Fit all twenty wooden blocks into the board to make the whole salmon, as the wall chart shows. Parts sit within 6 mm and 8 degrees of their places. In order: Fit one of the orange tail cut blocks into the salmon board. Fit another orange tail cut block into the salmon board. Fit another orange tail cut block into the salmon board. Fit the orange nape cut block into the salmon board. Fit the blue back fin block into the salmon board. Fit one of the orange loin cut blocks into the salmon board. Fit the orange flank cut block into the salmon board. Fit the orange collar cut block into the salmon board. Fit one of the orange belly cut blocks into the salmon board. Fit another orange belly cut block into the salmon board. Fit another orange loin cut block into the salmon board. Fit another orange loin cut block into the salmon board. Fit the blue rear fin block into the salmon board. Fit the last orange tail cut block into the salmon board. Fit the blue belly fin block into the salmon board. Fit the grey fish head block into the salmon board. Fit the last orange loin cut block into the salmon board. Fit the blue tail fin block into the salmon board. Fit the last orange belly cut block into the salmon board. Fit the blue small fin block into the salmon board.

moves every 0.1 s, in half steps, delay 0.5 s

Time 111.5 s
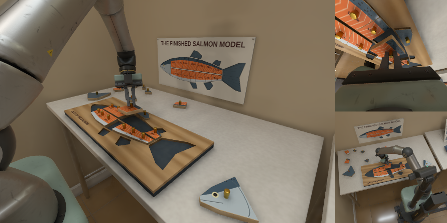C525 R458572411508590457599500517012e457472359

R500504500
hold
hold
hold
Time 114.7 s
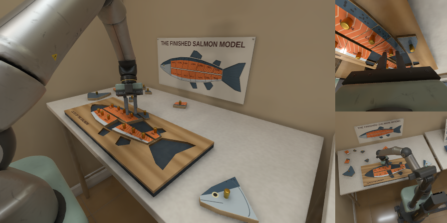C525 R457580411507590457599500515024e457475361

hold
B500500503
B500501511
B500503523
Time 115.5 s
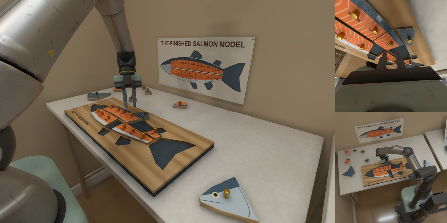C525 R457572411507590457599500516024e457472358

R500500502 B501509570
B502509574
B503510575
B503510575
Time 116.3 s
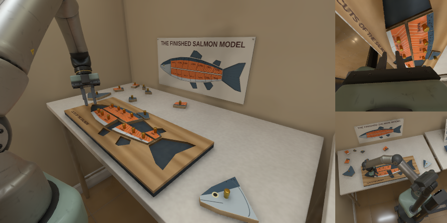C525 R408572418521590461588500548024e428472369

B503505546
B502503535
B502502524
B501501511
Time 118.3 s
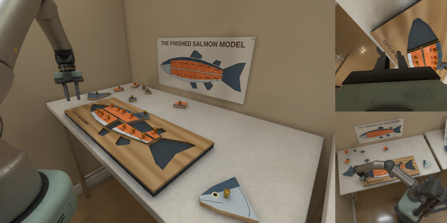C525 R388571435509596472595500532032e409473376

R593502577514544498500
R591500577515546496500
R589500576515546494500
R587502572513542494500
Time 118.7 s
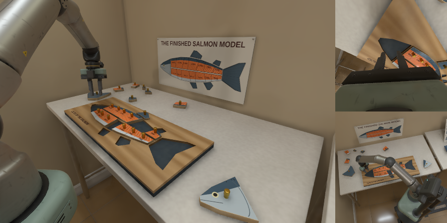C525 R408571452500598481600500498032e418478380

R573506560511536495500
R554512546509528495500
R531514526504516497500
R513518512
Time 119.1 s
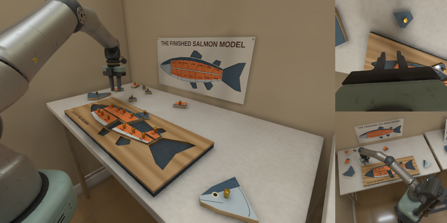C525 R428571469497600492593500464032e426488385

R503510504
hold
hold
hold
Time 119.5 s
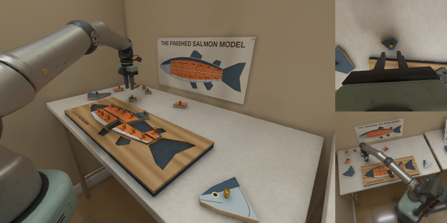C525 R443573481500600499582500442032e431504391

hold
hold
R498500500
hold
hold
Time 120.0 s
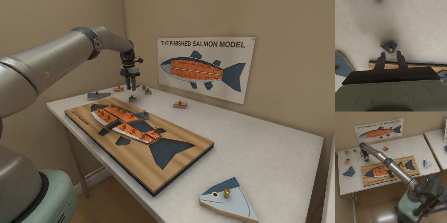C525 R444575482500600500581500442032e431508393

hold
R500514500
R500530500
R498542500
R498544500502502500500
R500536500
R502524500
R500516500
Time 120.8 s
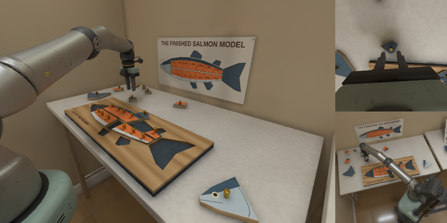C525 R443576482500600500581500442032e431508393

R500510500
hold
hold
R500500500500500500468
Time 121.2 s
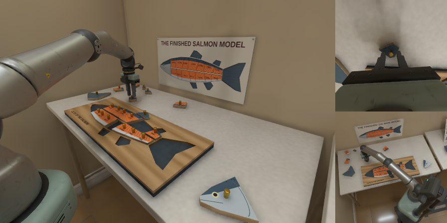C525 R443585482500600500581500441032e431510393

hold
hold
hold
hold
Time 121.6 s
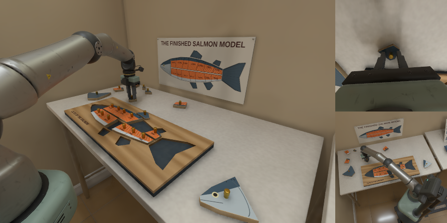C525 R443587482500600500581500441032e431511393

hold
R500492500
R500480500
R500458498
R501438492
R504434468500502500500
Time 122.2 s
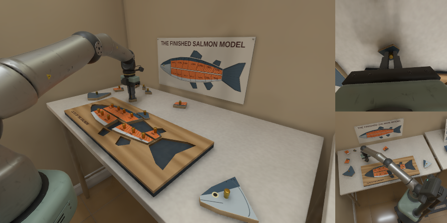C525 R443587482500600500581500441012e431511393

R508444439500504500500
R512464411500506500500
R514484393500508500500
R516496383498508500500e512396425
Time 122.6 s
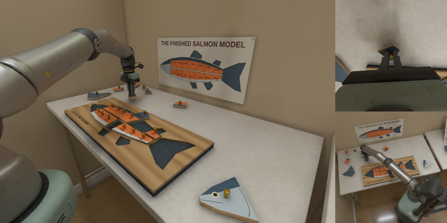C525 R443581481500600500581500441012e431509393

R517498377498508502500
R515500377498508502500
R515500375498508500500
R517502377498508500500
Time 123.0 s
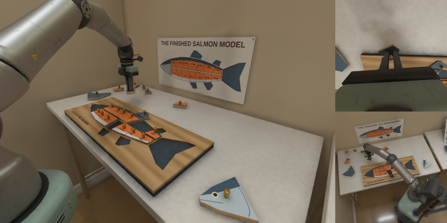C525 R445571467500600501579501438012e432486383

R517502377498508500500
R517500377498508500500
R515500377498508502500
R517500377498508502500
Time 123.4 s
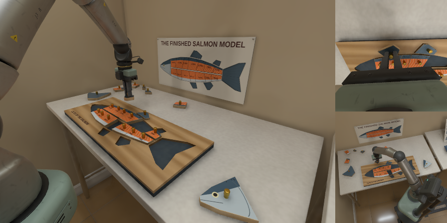C525 R449570440500600501575501433012e433465366

R517500377498508500500
R514500379500508500500
R516500381500508500500
R515500391498508500500
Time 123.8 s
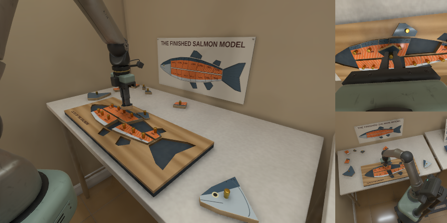C525 R452570413500600501570501429012e432452350

R513504407498506500500
R508518439
R504530468498502500500
R502530488
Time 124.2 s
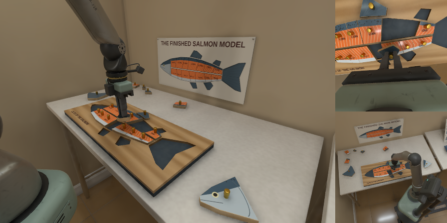C525 R455571386500600502566501425012e431444333

R501522496
R502516500
R500512502
R500508502
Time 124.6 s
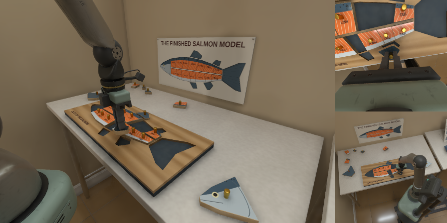C525 R458573369500600501563501422012e429441323

R500504500
R500502500
hold
hold
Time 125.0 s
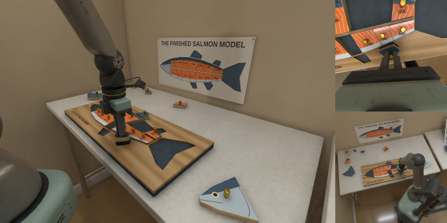C525 R458578368500600500563500422012e431442327

R500502500
R500504500
R500506500
R500508500
R500510500
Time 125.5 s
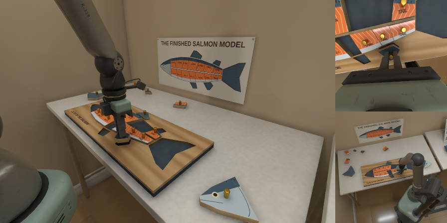C525 R458579368500600500563500422012e432443328

R500510500
R500508500
R500508500
R500508500
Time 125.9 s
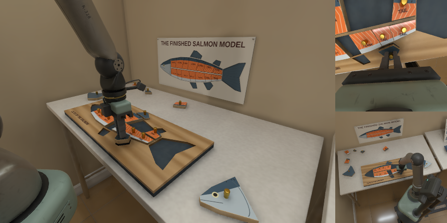C525 R458580368500600500563500422012e432443329

R500508500
hold
hold
R500502500500500500513
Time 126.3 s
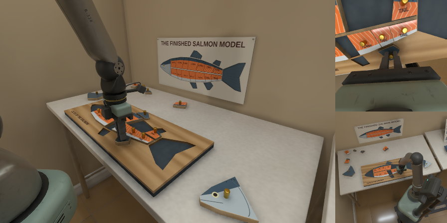C525 R458582368500600500563500422012e434444331

hold
hold
hold
hold
R500492500
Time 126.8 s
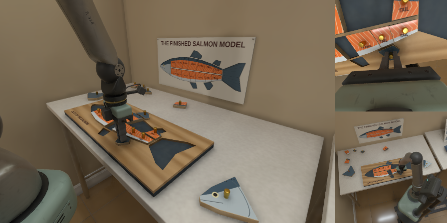C525 R458583368500600500563500422012e434444332

R500480500
R503466506500502500500
R510458517500504500507
R527466542500510500500
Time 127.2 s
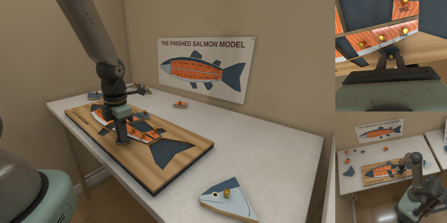C525 R458583368500600500563500422025e434444332

R542482566500518500500
R555496588500522500500
R560500597500524500500
R563500601500526500500
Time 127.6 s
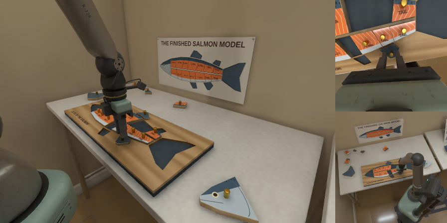C525 R458578369500600500562500421025e432443329

R563500601500526500500
R563500601502526500500
R563502601502526500500
R563500601500526500500e536558563
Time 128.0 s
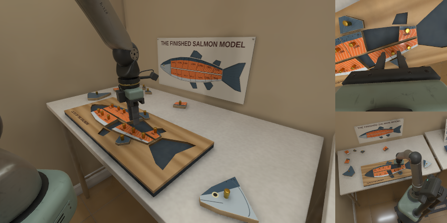C525 R468574384500600500551500414032e435445334

R563500603500526498500
R565500602502526498500
R563500601502526498500
R563502601500526500500
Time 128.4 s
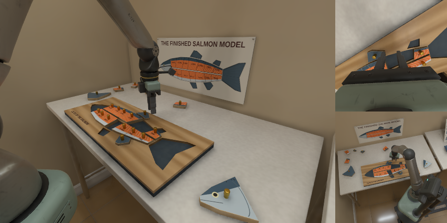C525 R482574407500600500532500405032e442454350

R561502601500524500500
R556500590502522498500
R548500577502520498500
R535502553502514498500
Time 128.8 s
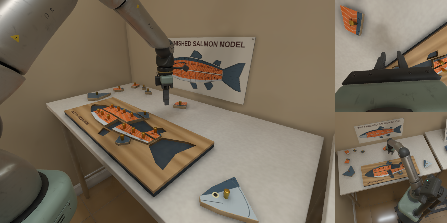C525 R496574429500600500512500401032e449468364

R520506529502506500500
R509502511502502500500
R503502504
hold
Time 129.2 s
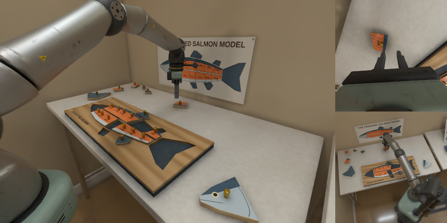C525 R509574450500600499494499400032e457491377

hold
R500514500
R500530500
R498540500
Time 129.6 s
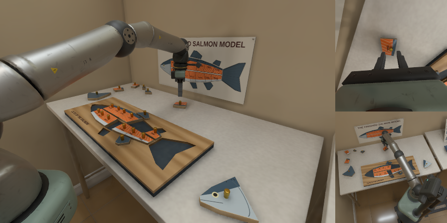C525 R513575455500600500490500401032e462505381

R498542500
R500536500
R500526500
R500516500
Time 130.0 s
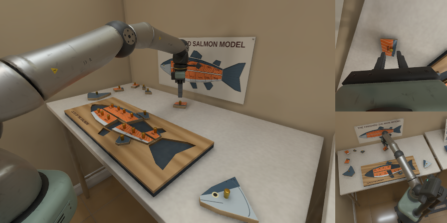C525 R513577455500600500490500401032e462506381

R500508502
hold
hold
R500500498500502500468
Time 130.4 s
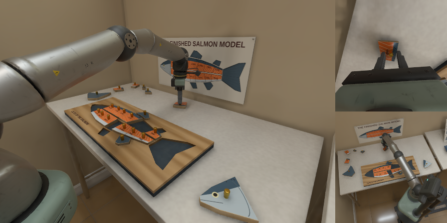C525 R512585455500600500490500401032e462509382

hold
hold
hold
hold
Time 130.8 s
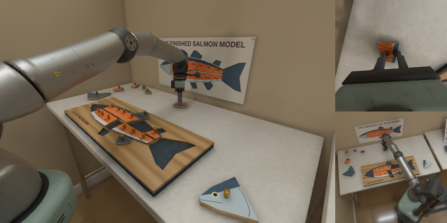C525 R512587456500600500490500401032e462510382

hold
R500492500
R500482500
R500462500
R499444496500496500500
R492436485500484500500
R483440474500472500500
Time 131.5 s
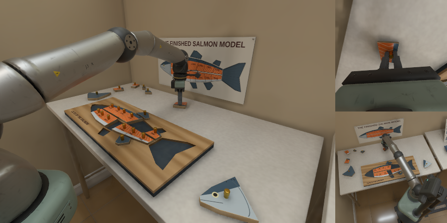C525 R512587455500600500489500401012e462510382

R475460458500456500500
R471482446498442500500
R468494441498434500500
R466498439500432500500
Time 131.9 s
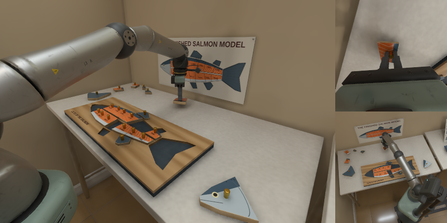C525 R512579455500600500490500401012e462505381

R466498437500432500500
R466498437498434500500
R464500441498434502500
R466500439498432502500
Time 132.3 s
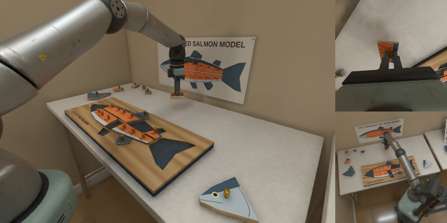C525 R507571446500600500522500402012e457487375

R466500439500432500500
R466498439500434500500
R466498439500434500500
R468500439498432500500
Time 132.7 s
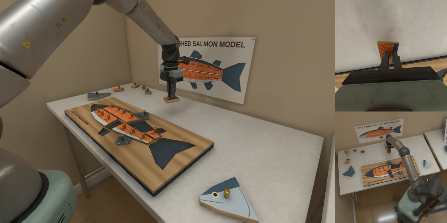C525 R500570433501600501567500426012e454472365

R466500439498432500500
R466500439500434502500
R466500437500434502500
R468500439498434500500
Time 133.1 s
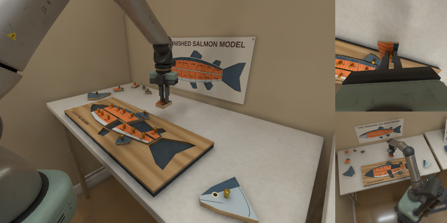C525 R492570419500600501595500469012e453462354

R469500443498436500500
R470502450500444500500
R480512465500460500500
R489522478500476500500e513502494
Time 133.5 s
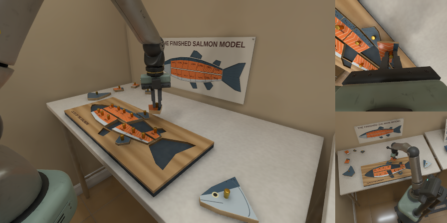C525 R484570406500600500598500520012e452455343

R495524491
R498518498500498500500
R498514500
R500512500
